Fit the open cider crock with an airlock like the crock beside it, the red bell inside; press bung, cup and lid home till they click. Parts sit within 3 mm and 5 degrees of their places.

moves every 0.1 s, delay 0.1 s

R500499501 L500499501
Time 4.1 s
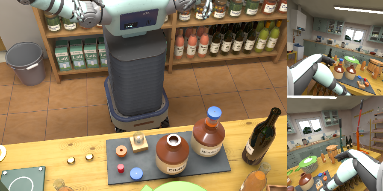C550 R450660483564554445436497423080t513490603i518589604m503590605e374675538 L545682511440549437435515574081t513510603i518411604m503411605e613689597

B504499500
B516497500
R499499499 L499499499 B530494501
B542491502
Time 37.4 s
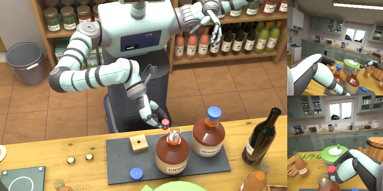C550 R512701393574565485479500402010t513523604i513554606m505538553e421706445 L548682472440549436434515574081t513510603i518411604m503411605e615689559

R511506502
R502509502
R498509501
R498509500
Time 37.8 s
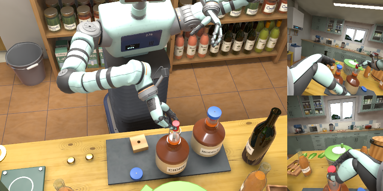C550 R518705393574566485479500402010t513523604i513554606m505538553e425707444 L548682472440549437434515574081t513510603i518411604m503411605e615689559

R499509501e497502500
R499507501t501506499i501493498e497499500
R498503501t500502500i500498500e498500500
Rt500499500i500501500
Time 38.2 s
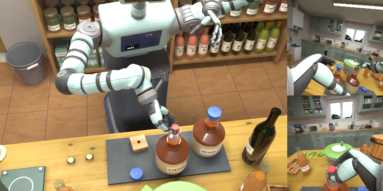C550 R518709393574566484479500402011t513522605i513554606m505538553e424707444 L548682472440549437434515574081t513510603i518411604m503411605e615689558

Rt500499500
Rt500498500i500502500
Rt500498500i500502500
Rt500495500i500507500m500500501
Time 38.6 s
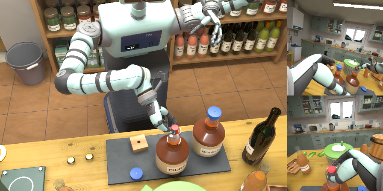C550 R518709393574566484479500402014t512520605i512556606m505538553e424707444 L548682472440549437434515574081t513510603i518411604m503411605e615689558

Rm500499504
Rt500498500m500499506
Rm500499506
Rm500500505
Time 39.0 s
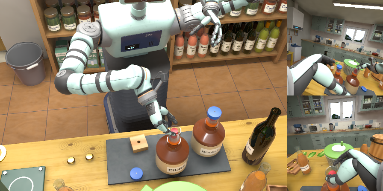C550 R518709393574566485479500402020t512517605i512563606m505536558e424707444 L548682472440549437434515574081t513510603i518411604m503411605e615689558

hold
Ri500499500
Rm500500501
hold
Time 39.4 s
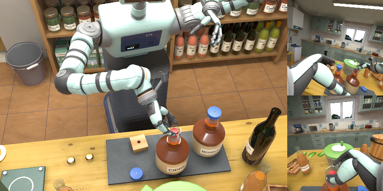C550 R518709393574566485479500402020t512517605i512563606m505536561e424707444 L548682472440549437434515574081t513510603i518411604m503411605e615689558

hold
hold
hold
hold
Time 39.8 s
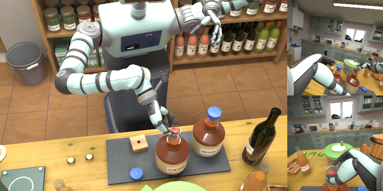C550 R518709393574566485479500402020t512517605i513562606m505536562e424707444 L548682472440549437434515574081t513510603i518411604m503411605e615689558

R499498500503502500500t500496500i500504500
R498497498506504501500t500490500i500509500
R497496497510506502500t500486500i500513500
R497496496512508503500
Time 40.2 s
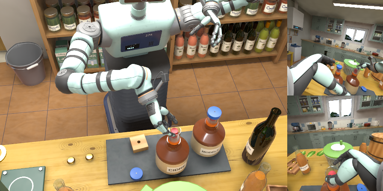C550 R517709392572568486475506403028t512511605i512568606m505536562e426704444 L548682472440549436434515574081t513510603i518411604m503411605e615689558

R497496496514509503500i500506499
R496495496515510503500
R496496497514509503500
R496496497512508503500
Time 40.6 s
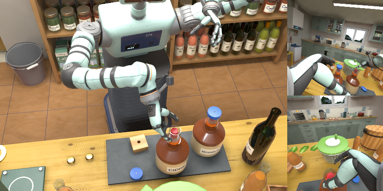C550 R516708390568573491463523410041t512503605i512576605m505536562e432699445 L548682472440549436434515574081t513510603i518411604m503411605e615689558

R496500498511507503500
R496504498510507502500
R496506498509507502500
R496507499510507503500
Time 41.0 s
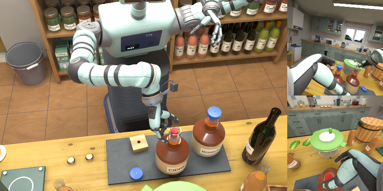C550 R515709389564576497451538421041t512502605i512576605m505536562e439694446 L548682472440549436434515574081t513510603i518411604m503411605e615689558

R495506498512508503500
R495505498514509503500
R495505499513509503500
R495505500512508503500
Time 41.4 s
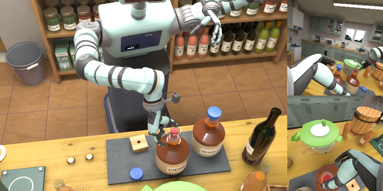C550 R513712388561579505441550437041t512502605i512576605m505536562e449691449 L548682472440549436434515574081t513510603i518411604m503411605e615689558

R496503500509506502500
R497502501506504501500
R497504502
R497505502
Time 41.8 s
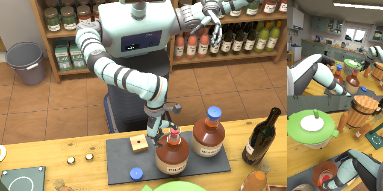C550 R512714387560580510435555448041t512502605i512576605m505536562e455690451 L548682472440549436434515574081t513510603i518411604m503411605e615689558

R498504501
R498502501
R499501502
hold
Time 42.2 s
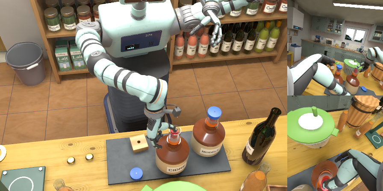C550 R512716387560580510435555448041t512502605i512576605m505536562e454691450 L548682472440549437434515574081t513510603i518411604m503411605e615689558

R498499501
hold
R499499500
Rt501501500
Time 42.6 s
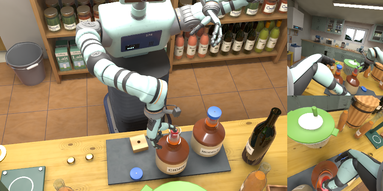C550 R512717387560580510435555448042t512502605i512576605m505536562e455691450 L548682472440549436434515574081t513510603i518411604m503411605e615689558

hold
hold
R498497501t500502500
R498495501
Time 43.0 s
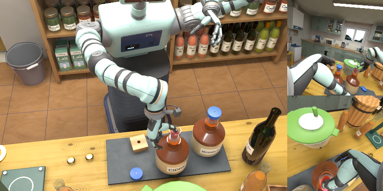C550 R513716387560580510435555448042t513502605i512576605m505536562e456691451 L548682472440549437434515574081t513510603i518411604m503411605e615689558

R499494502t500501500
R498492504
R498491508t500499500
R497492512500501500500
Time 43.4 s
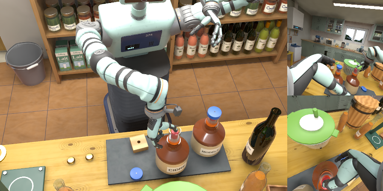C550 R513714387559580509435555448040t513503605i512576605m505536562e456689451 L548682472440549437434515574081t513510603i518411604m503411605e615689558

R497495510
hold
hold
hold
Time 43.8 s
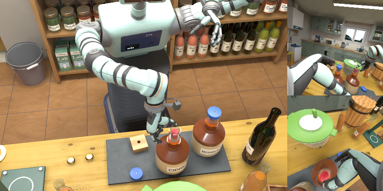C550 R512712390559580509434555449041t513503605i512576605m505536562e453689450 L548682472440549437434515574081t513510603i518411604m503411605e615689558

hold
hold
hold
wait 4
R491496497498499500500
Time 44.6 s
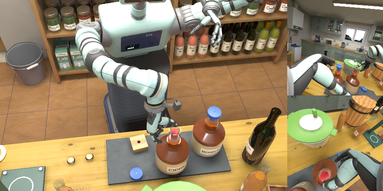C550 R512712390559580509434555449041t513503605i512576605m505536562e453689451 L548682472440549437434515574081t513510603i518411604m503411605e615689558

R483493491496497501500
R475496486493495502500
R469501482490493502500
R467508483487491502500e462516488
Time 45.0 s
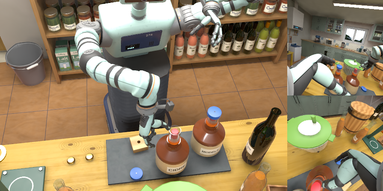C550 R503712383557582505437548439041t513503605i512576605m505536562e444689448 L548682472440549437434515574081t513510603i518411604m503411605e615689558

R469512486485491502500
R473515490485490501500
R477518493486489500500
R479521496486489499500
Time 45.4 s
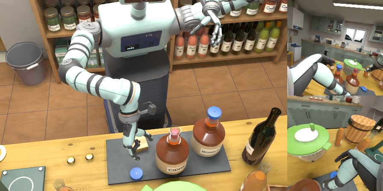C550 R491719378555583495447530421041t513503605i512576605m505536562e425699445 L548682472440549437434515574081t513510603i518411604m503411605e615689559

R480525498486489498500
R481529500486489497500
R482533502487489496500
R482539504487489496500
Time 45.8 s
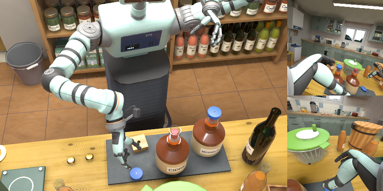C550 R484730377559580488460515410041t513503605i512576605m505536562e411708447 L548682472440549437434515574081t513510603i518411604m503411605e615689558

R484543507488490496500
R487539508491492496500e476534513
R491531508494494497500e484528511
R494521506497496498500
